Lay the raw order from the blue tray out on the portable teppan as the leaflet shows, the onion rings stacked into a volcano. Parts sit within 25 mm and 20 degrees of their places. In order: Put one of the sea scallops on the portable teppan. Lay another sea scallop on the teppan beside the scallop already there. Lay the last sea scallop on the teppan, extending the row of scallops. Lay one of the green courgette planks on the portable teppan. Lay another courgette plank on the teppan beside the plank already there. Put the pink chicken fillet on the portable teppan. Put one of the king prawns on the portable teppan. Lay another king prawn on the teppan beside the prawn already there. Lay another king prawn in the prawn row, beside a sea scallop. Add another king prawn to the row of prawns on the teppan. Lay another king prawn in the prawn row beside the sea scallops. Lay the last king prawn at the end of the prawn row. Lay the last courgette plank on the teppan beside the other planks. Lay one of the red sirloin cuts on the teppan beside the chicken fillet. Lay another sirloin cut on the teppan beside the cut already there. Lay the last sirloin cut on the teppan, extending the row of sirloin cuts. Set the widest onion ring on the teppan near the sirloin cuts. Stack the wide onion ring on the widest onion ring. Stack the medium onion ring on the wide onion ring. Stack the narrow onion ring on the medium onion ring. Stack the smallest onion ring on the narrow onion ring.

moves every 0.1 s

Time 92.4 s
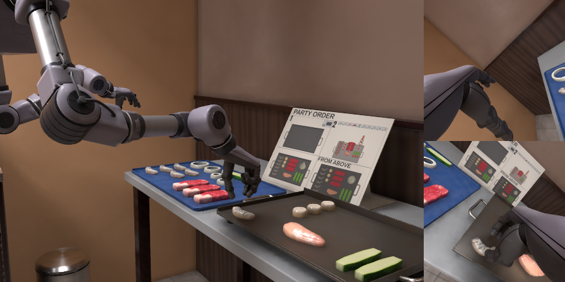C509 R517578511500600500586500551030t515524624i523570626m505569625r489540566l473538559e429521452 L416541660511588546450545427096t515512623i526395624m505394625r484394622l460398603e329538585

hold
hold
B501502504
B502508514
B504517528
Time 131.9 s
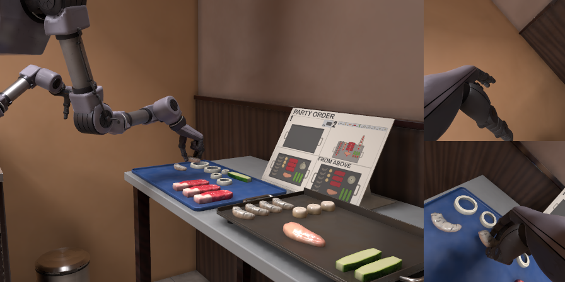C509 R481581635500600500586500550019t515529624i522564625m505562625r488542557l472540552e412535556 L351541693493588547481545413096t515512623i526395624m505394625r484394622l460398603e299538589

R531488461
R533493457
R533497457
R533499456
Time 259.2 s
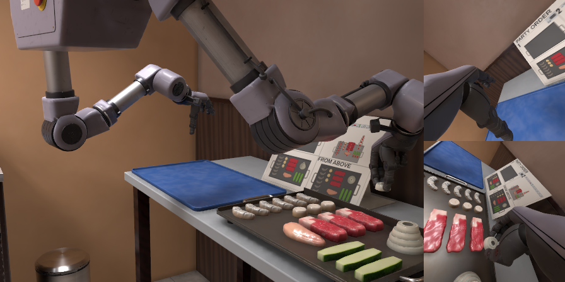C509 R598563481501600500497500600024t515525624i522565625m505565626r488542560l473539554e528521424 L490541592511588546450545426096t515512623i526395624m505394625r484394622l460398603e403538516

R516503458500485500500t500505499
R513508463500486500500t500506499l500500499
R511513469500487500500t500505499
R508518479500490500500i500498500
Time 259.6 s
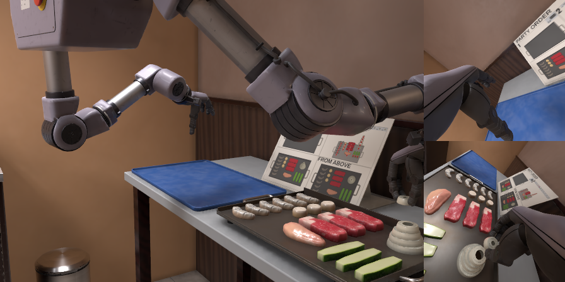C509 R604568466501600500477500597024t515525624i522564625m505564626r488542560l472539553e536514418 L490541592511588546450545426096t515512623i526395624m505394625r484394622l460398603e403538516

R504521488500494500500
R501520495
R500517499499499500500l500500501
R500513500
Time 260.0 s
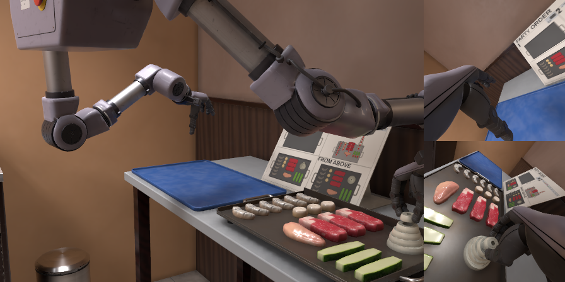C509 R604576464500600500473500596024t515525624i522565625m505564626r488542560l473539554e538512422 L490541592511588547450545426096t515512623i526395624m505394625r484394622l460398603e403538516

R500508501t500504499m500498499
R501504500t500501500i500499500m500499500l500500499
R500502500t500499500i500501500m500501500l500500499
R500501500
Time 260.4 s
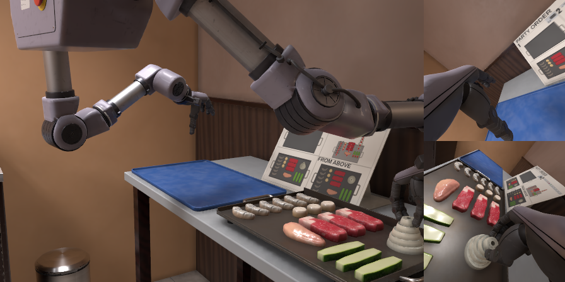C509 R604577464501600500473500596027t515524624i522565626m505565626r488542560l472539553e538512423 L490541592511588547450545426096t515512623i526395624m505394625r484394622l460398603e403538516

Rt500499500i500501500m500501500
Rt500499500i500502500m500501500
Rt500497500i500503500m500503500
Rt500495500i501507500m500507500r500499502l500499502
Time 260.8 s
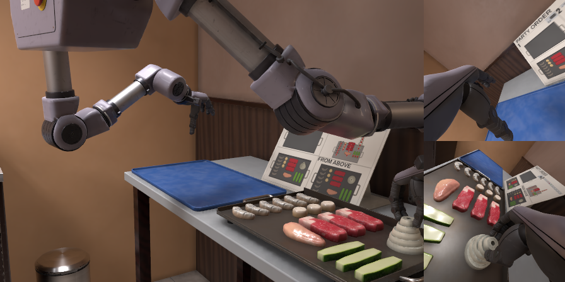C509 R604577464501600500473500596031t515522624i522568626m505568626r488541560l473539553e538512423 L490541592511588547450545426096t515512623i526395624m505394625r484394622l460398603e403538516

Rt500497500r500499504l500499504
R500500501t501500500r500499505l500499504
R499500501i500501500l500499504
Rt500501500r500500502
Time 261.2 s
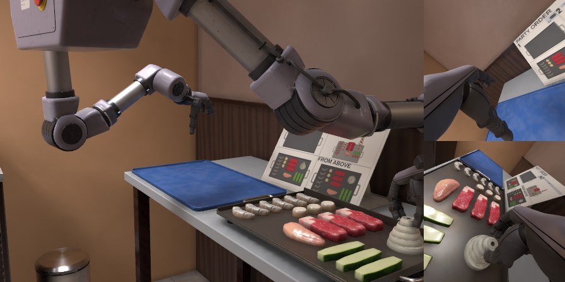C509 R604577464501600500473500596037t515521624i523573626m505573626r489540565l473538558e538512423 L490541592511588547450545426096t515512623i526395624m505394625r484394622l460398603e403538516

Rr500500501
Rr500500501
hold
R499495500
R495486499
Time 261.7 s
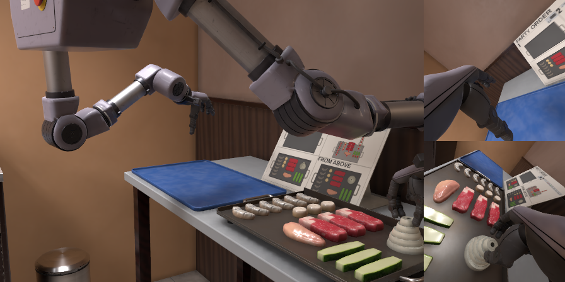C509 R604576464501600500473500596037t515521624i523573626m505573626r489540566l473537559e537512423 L490541592511588547450545426096t515512623i526395624m505394625r484394622l460398603e403538516

R487478497t500497500i500503500m500503500
R476475494500500501500t500493500i501506500m500506500
R466477493t500490500i501509500m500509500
R459482492t500489500i501510500m500510500
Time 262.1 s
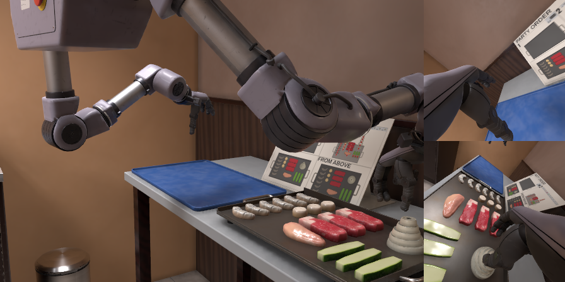C509 R593566462501600500473501596053t515513624i524581626m505581626r489540566l473537559e531516408 L490541592511588546450545426096t515512623i526395624m505394625r484394622l460398603e403538516

R455486492t500489500i501511500m500511500
R454489491t500489500i501511500m500511500
R454491491t500489500i501511500m500511500
R454493491t500489500i501511500m500511500
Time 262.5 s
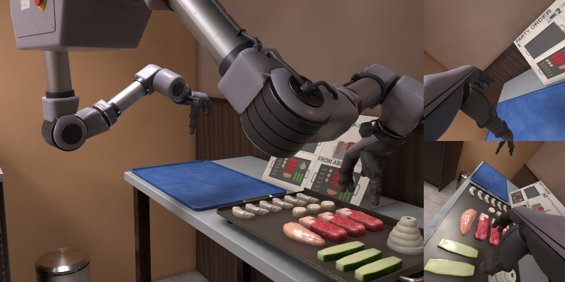C509 R573561459501600499473501596081t515499625i525595626m505595626r489540566l473537559e521513387 L490541592511588546450545426096t515512623i526395624m505394625r484394622l460398603e403538516

R455495491t500489499m500511499
R457497491t501491498i501508498m500510499
R464498493
R470499495
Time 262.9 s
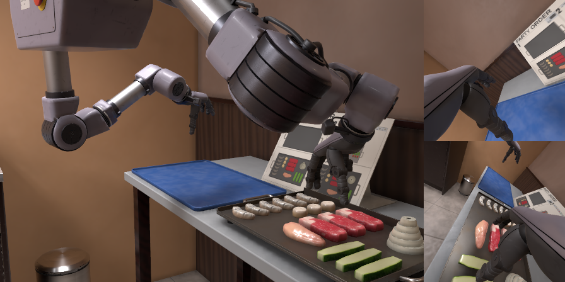C509 R556560455500600500473500596096t515489623i526605624m505606625r489540566l473537559e517502370 L490541592511588546450545426096t515512623i526395624m505394625r484394622l460398603e403538516

R480500497i500502500
Rt500499500
hold
R501500500
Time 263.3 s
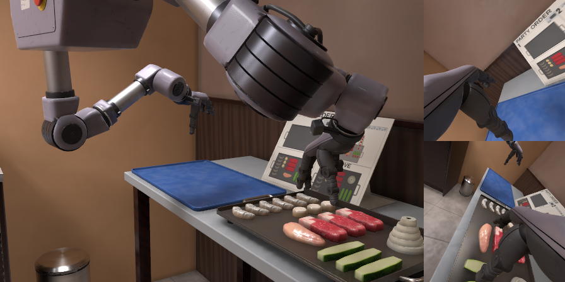C509 R553560455500600500473500596096t515488623i526606624m505606625r489540566l473537559e516498367 L490541592511588547450545426096t515512623i526395624m505394625r484394622l460398603e403538516

hold
hold
hold
hold
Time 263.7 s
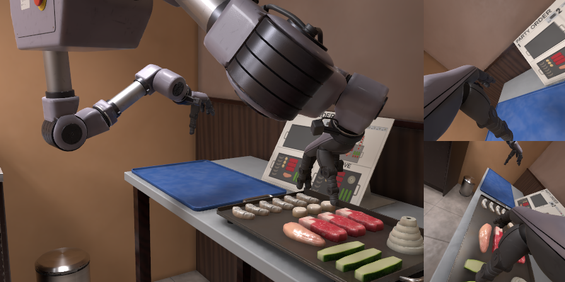C509 R553560455500600500473500596096t515487623i526606624m505606625r489540566l473537559e516498367 L490541592511588547450545426096t515512623i526395624m505394625r484394622l460398603e403538516

hold
hold
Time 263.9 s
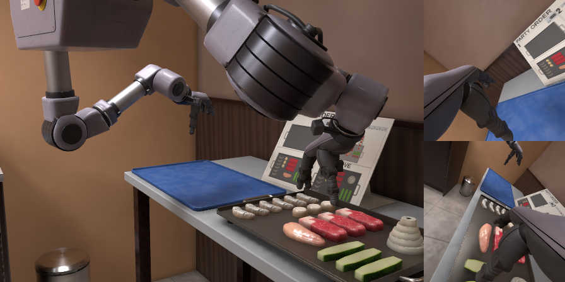C509 R553560455500600500473500596096t515487623i526606624m505606625r489540566l473537559e516498367 L490541592511588547450545426096t515512623i526395624m505394625r484394622l460398603e403538516

hold
hold
hold
hold
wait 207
done
